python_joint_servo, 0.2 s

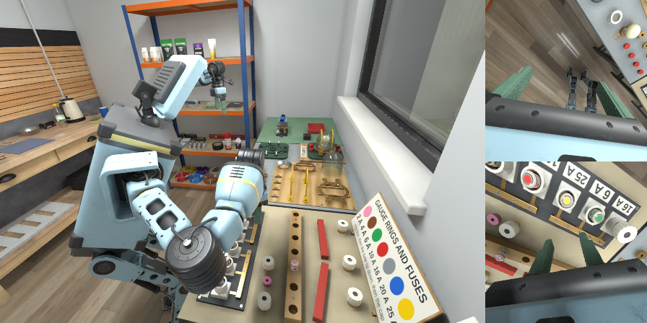R joints 113 78 -71 129 -83 100 47, 380 -353 956, 0 0 -100, -9 100 0, 44. L joints 160 47 -102 93 -61 107 -133, 478 282 1157, 0 0 -100, 0 -100 0, 110. Torso joints 375. Base. Camera 164 -874 1461, 30 83 -47, 93 -37 -6
right.servo_j([1.970, 1.354, -1.242, 2.248, -1.451, 1.754, 0.812])
right.gripper.move(0.044)
left.servo_j([2.799, 0.824, -1.786, 1.621, -1.069, 1.861, -2.321])
left.gripper.move(0.110)
torso.move(0.375)
base.move(0.000, 0.000, 0.000)

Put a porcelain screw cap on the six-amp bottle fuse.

right.servo_j([1.933, 1.418, -1.216, 2.226, -1.460, 1.747, 0.291])
